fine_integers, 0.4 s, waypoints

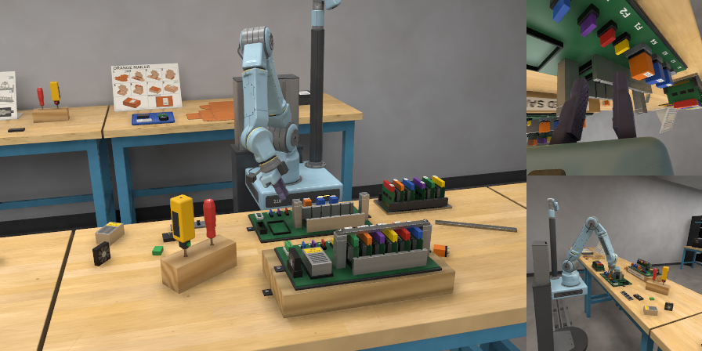R 421 -86 84, 24 40 -89, -85 52 1, 27. Base. Camera 1901 -507 686, -92 22 -33, 24 97 -2
42134,-8637,8367,-13169,23635,3364,2675,0,0,0

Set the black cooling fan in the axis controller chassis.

43378,-14135,9504,-7171,27097,1400,2674,-4,-1,-1
